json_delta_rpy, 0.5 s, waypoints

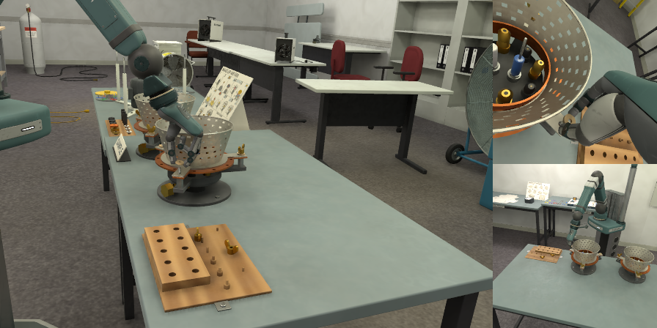R 516 221 125, -18 -7 -98, 90 39 -19, 6, tips 17 33 124, 16 62 125, 7 45 63. Base. Camera 1071 -599 459, -40 86 -32, 90 44 5

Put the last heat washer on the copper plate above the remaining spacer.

{"arm": {"position": {"x": 0.0, "y": 0.9, "z": -6.3}, "rotation": {"roll": -2.3, "pitch": 1.7, "yaw": 4.1}, "grip": 0.00, "thumb": {"thumb_x": 0.6, "thumb_y": 11.2, "thumb_z": -3.1}, "index": {"index_x": 1.6, "index_y": -10.7, "index_z": -3.2}, "middle": {"middle_x": 0.0, "middle_y": 0.1, "middle_z": 0.0}}}
